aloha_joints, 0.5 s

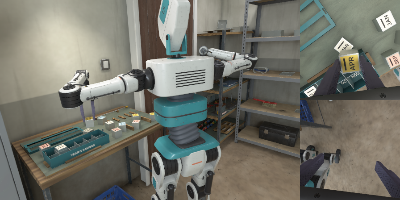R joints 104 84 -81 135 -73 105 -127, 288 -330 219, 0 0 -100, 0 -100 0, 128. L joints 105 106 -98 122 90 -98 14, 278 478 142, 0 0 -100, -4 -100 0, 46. Torso joints 405. Base. Camera -864 523 566, 89 -34 -29, -37 -93 -6
[1.837, 1.847, -1.713, 2.136, 1.571, -1.703, 0.252, 0.36, 1.812, 1.473, -1.416, 2.348, -1.269, 1.831, -2.224, 1.00, 0.405, 0.000, 0.000, 0.000]

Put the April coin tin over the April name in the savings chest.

[1.821, 2.050, -1.648, 2.121, 1.547, -1.753, -0.773, 0.29, 1.815, 1.472, -1.414, 2.347, -1.266, 1.834, -2.223, 1.00, 0.404, 0.000, 0.000, 0.000]
